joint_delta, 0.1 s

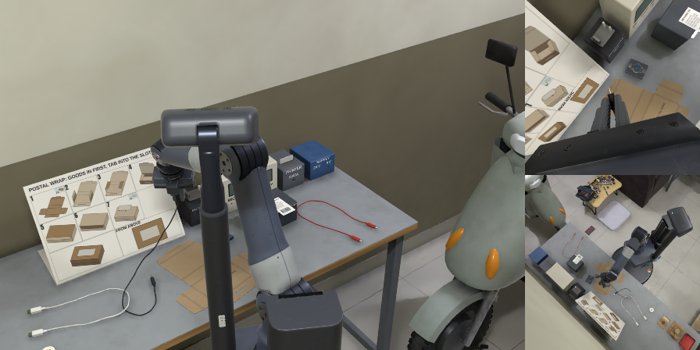R joints -34 28 77 -17 58 50, 529 245 219, 38 -5 -92, -16 -99 -1, 11. Torso joints 505. Base. Camera -1000 165 1241, 84 -9 -53, -12 -99 -2

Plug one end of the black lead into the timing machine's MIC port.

R558474485531516399489 B500500500
